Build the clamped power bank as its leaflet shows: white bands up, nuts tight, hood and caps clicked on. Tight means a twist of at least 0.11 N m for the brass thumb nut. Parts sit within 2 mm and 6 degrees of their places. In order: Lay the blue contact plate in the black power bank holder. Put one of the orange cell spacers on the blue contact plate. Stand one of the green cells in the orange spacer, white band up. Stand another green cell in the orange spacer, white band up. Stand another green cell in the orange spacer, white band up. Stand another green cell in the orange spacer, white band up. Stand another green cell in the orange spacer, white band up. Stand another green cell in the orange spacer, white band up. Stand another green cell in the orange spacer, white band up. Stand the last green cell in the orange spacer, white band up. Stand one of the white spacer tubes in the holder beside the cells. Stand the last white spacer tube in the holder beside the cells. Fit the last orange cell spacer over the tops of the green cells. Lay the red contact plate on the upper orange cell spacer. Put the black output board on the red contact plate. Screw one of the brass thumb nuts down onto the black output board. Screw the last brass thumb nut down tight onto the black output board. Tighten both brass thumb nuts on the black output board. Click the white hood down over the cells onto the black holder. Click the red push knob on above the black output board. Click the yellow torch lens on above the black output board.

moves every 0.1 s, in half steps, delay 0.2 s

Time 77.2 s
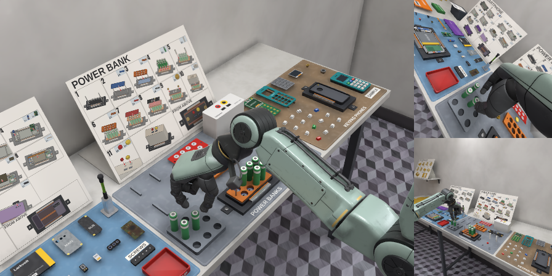C538 R490680422500600500404500529013t520534649i521578650m508553589r487549579e580638358

R500522500
R500518500
R500514498
R500508500
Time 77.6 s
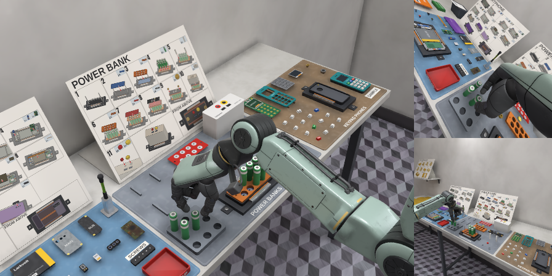C538 R490685422500600500404500529013t520534649i521578650m508553589r487549579e580638357

hold
hold
Rt500501500i500497500
Rt500504500i501494500
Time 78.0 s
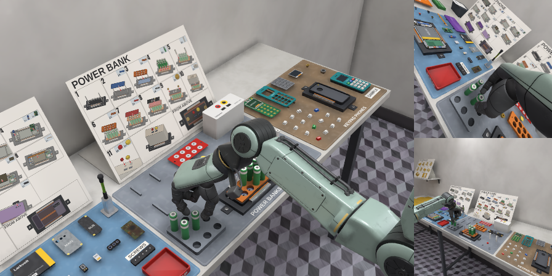C538 R490687422500600500404500529013t520534649i521578650m508553589r487549579e580638357

Rt500504500i501494500
Rt500504500i501493500
Rt499504500i500494500
Rt500501500i500497499
Rt501506498i501493497m500500498r500500499
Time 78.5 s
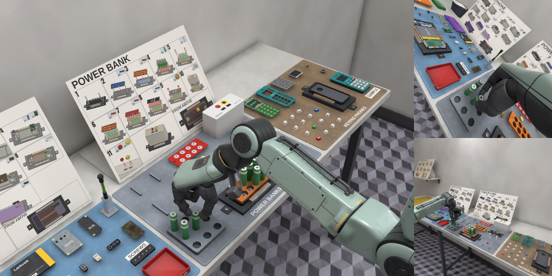C538 R490687422500600500404500529006t520537649i522572651m508553589r487549579e580638357

Rt501511497i502489496m500500496r500500496
Rt501513496i502488496
R500492500t501513496i502488496m500500496r500500496
R500482500m500500496r500500497
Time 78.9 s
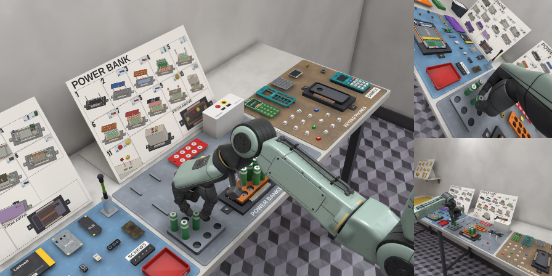C538 R490687422500600500404500529004t520538648i522570650m508553587r487549577e580638357

R500472500i502487496m500500496r500500497
R502460502m500500496r500501497
R508444506498498500500
R517432515498494500500m500500496r500501497
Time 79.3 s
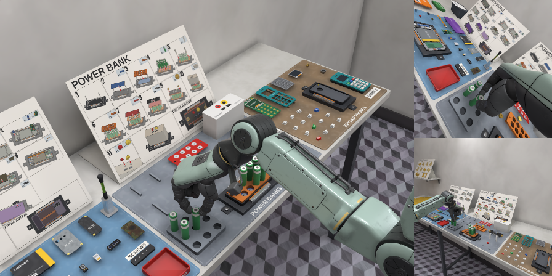C538 R490682422500600500404500529004t519539648i522570650m508553582r487549573e580638357

R536434532500488500500
R555444549500484498500t502512497m500500497r500501497
R567460558498480498500m500501498
R573470564498478500500
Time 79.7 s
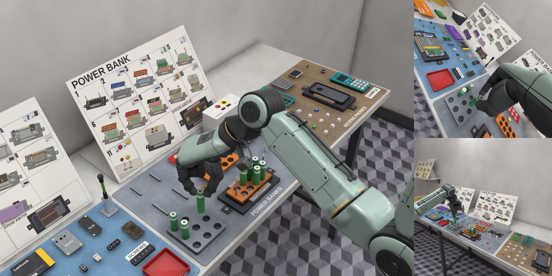C538 R496668427499600500403499523004t519539648i522570650m508553578r487550569e577638362

R575476564500478498500r500501499
R575478564500478498500
R569494560500480498500
R561516553500482498500
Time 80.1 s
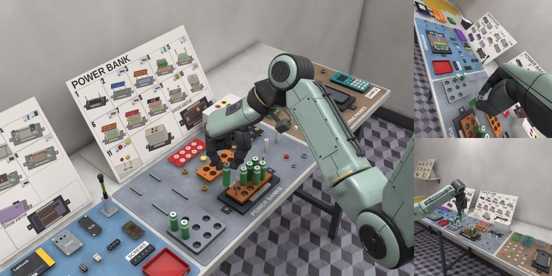C538 R512661441499600500400499506005t519539648i522570650m508554576r487551568e574637372

R542540536500488498500
R521552519500494498500
R508546506
R502532500
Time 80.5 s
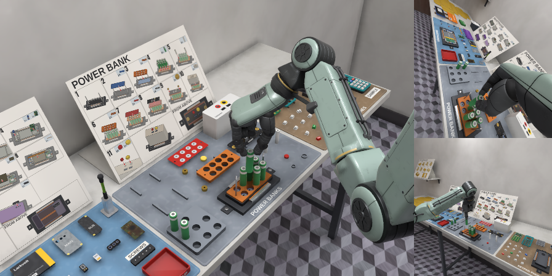C538 R523667450499600500400499495005t519539648i522570650m508554576r487552567e575636378

R500518500
hold
hold
hold
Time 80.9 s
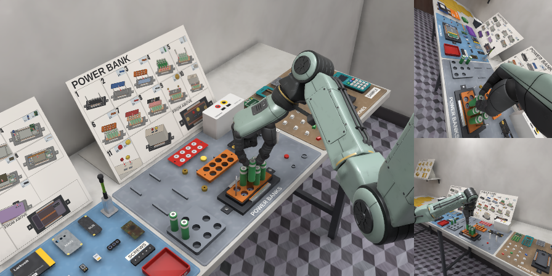C538 R524673451500600500400500494005t519539648i522570650m508554576r487552567e575636377

R498516498
R498532498
R498532500500498500500
R500524500
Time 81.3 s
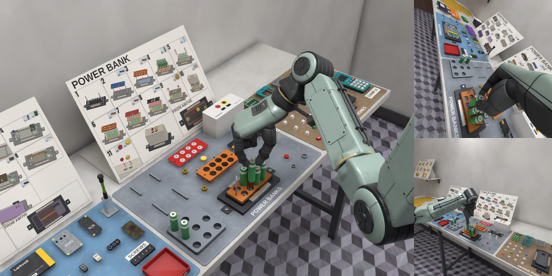C538 R523676451500600500400500495005t519539648i522570650m508554576r487552567e575636376

R500516500
R500512500
R500510500
R500508498
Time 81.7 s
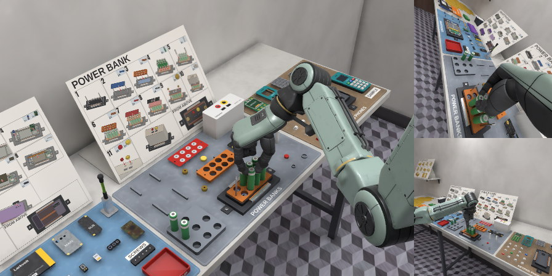C538 R523681451500600500400500494005t520539648i522570650m508554576r487552567e575636376

hold
R500502500
R500500500t503513497
hold
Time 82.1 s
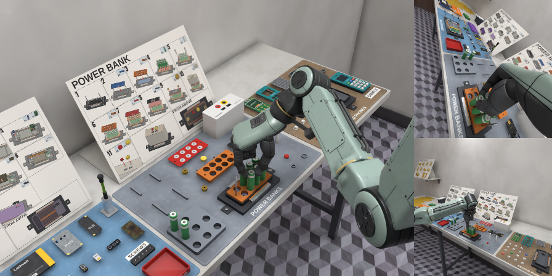C538 R523682451500600500400500494005t520539648i522570650m508554576r487552567e575636375

Rt502510497i501491497
Rt500503499i500497499
Rt499500500i500500499
Rt499499500i501500500
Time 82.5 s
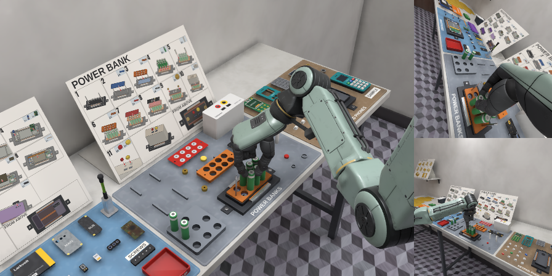C538 R523682451500600500400500494005t520539648i522571650m508554576r487552567e575636375

Ri500501500
Rt500499500
Rt500497500i499503500
Rt500494500i499506500m500499503r500499503
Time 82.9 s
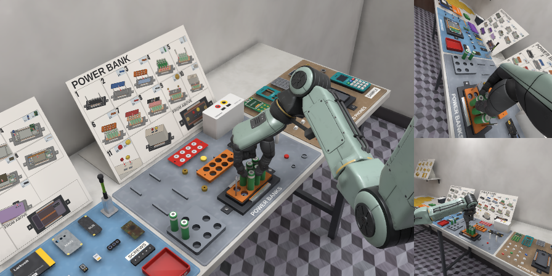C538 R523682451500600500400500494007t519537649i522572651m508554576r487552567e575636375

Rt500496500m500498505r500499506
Rm500499509r500499507
Rt500501500m500501506r500499507
Rt500502500m500500504r500499506
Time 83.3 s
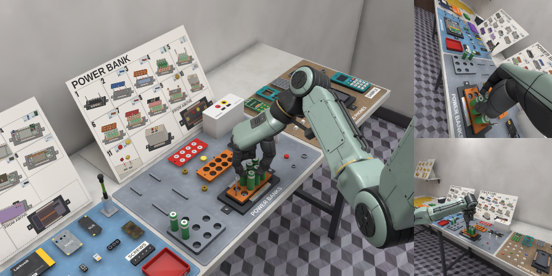C538 R523682451500600500400500494014t519532649i521578651m508552580r487550572e575636375

R500496500t500501500m500500503r500498505
R500480500m500500503
R496466496m500500503
R479464483m500500503
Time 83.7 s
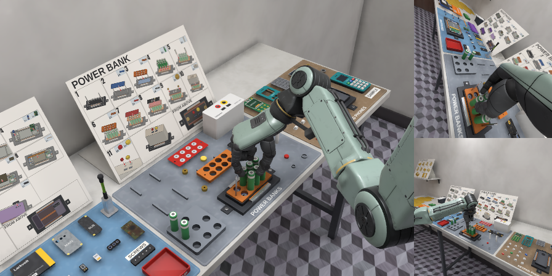C538 R523681451500600500400500494013t519533649i521579651m508552586r487548579e575636376

R458472464
R439486445
R428500434
R422506430
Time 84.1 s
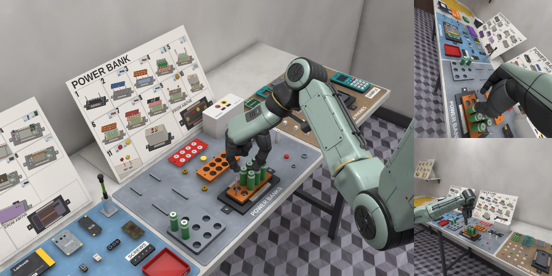C538 R517674445500600500400500494013t519533649i521579651m508552589r487548580e575637372

R422506430
R422506430
R424506430
R430508434
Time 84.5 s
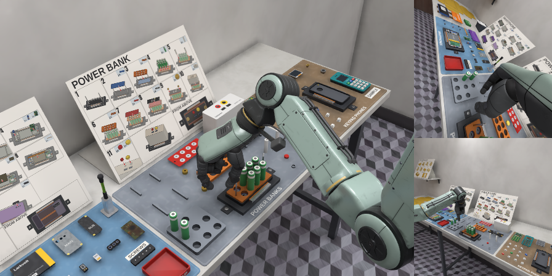C538 R500675429501600500400501494013t519533649i521579651m508552590r487548580e575637366

R441510445
R462516466
R483522485
R494516496
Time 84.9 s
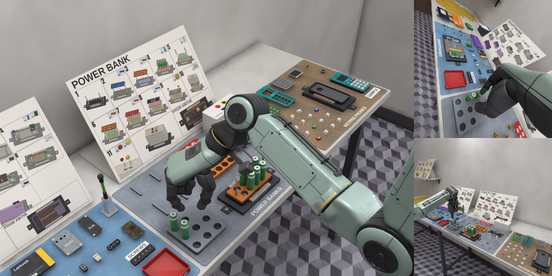C538 R485678416501600500400501494013t519533649i521579651m508552590r487548580e574637363

hold
hold
R500512502
R500524502
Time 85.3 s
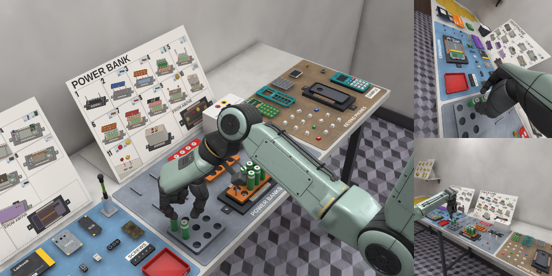C538 R484680415500600500400500494013t519533649i521579651m508552590r487548580e574637363

R500526502
R500520500
R500516500
R500512500
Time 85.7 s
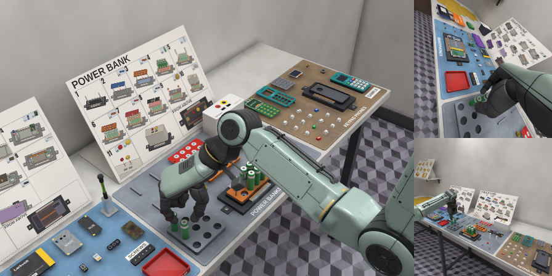C538 R484685415500600500400500494013t519533649i521579651m508552590r487548580e575638363

hold
hold
Rt500502500i500497500
Rt500505500i500493500
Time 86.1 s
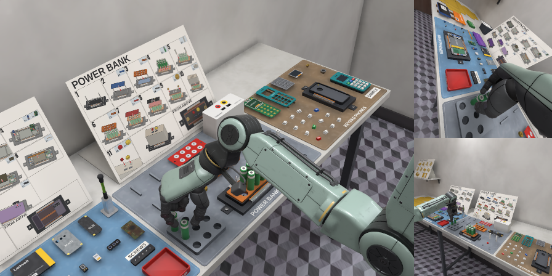C538 R484687415500600500400500494013t519533649i521579651m508552590r487548580e575638362

hold
Rt500505500i501493500
Rt500504500i501493500
Rt500502499i501495498
Rt501507498i502491497m500500497r500501498
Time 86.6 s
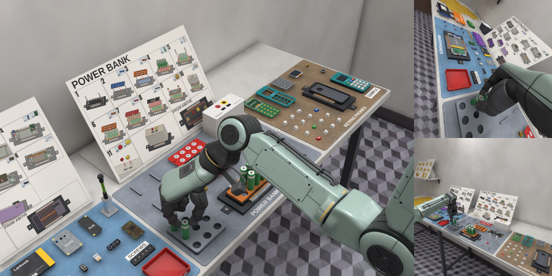C538 R484687415500600500400500494006t519538649i521572651m508552590r487548580e575638362

Rt501513496i502488495m500499496r500500496
hold
R500492500t501514496i501487496m500500496r500500496
R500482500i502487496m500500496r500500497
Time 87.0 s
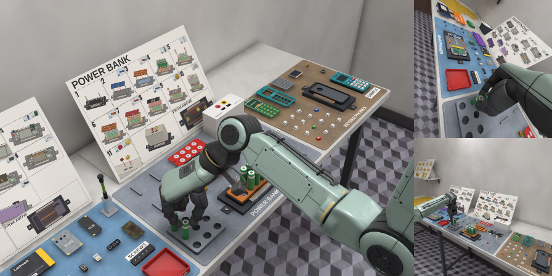C538 R484687415500600500400500494004t519538649i522570650m508552587r487548577e575638362

R500470500m500500496r500500497
R502460504498502500500m500500496r500501497
R511446515498510500500
R525436525500518500500m500500496r500501497
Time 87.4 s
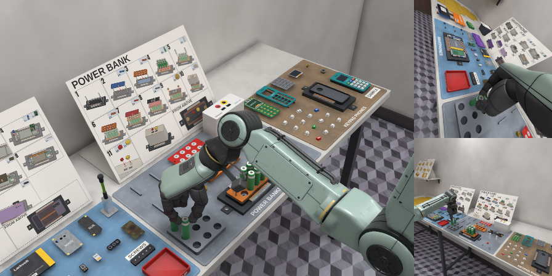C538 R484682415500600500400500494004t519539648i521570650m508552582r487548573e574637363

R538444538500526498500
R545460551500532498500t502513497m500501497r500501497
R547470555500534500500
R549476555500534500500
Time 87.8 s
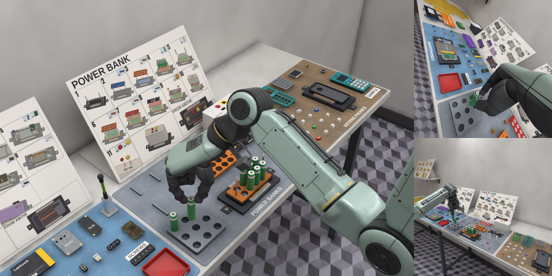C538 R490669422500600500401500510004t519539648i522570650m508552578r487550570e576638363

R549478555500534498500t502513496m500501499r500502499
R551480555500536498500
R549478553500536498500
R549482553500536498500
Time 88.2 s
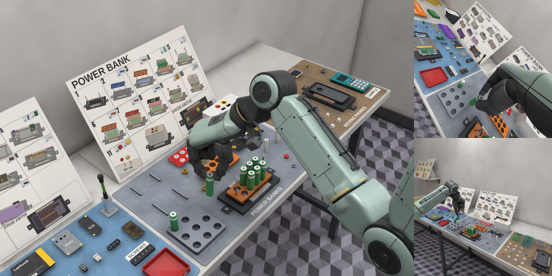C538 R501664435499600499407499536004t520539649i522570651m508554576r487551568e577638362

R547496553500534498500
R543514548502530498500
R532538536502522498500
R519556519502514498500
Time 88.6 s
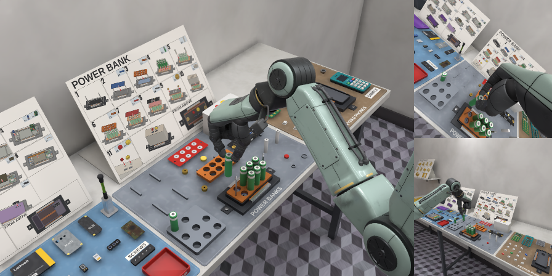C538 R513662447499600499421500561004t520539648i522570651m508554576r487552567e577638363

R508550506
R502536502
R500518500
R500506500500500500500
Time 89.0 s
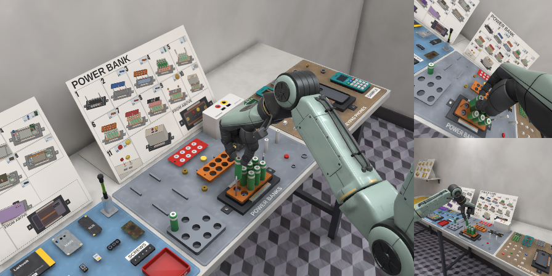C538 R516672450500600499425500566004t520539648i522570651m508554576r487552567e579638360

hold
hold
R498518500
R496536500500500498500
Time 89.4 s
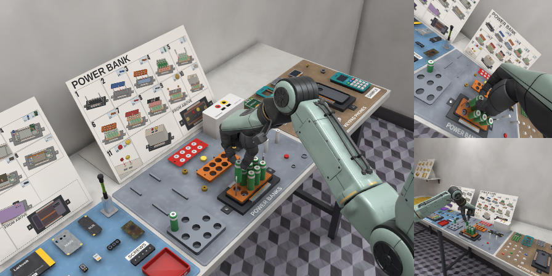C538 R516673450500600500425500566004t520539648i522570651m508554576r487552567e579638360

R498536500
R498524500
R498516500
R500512500
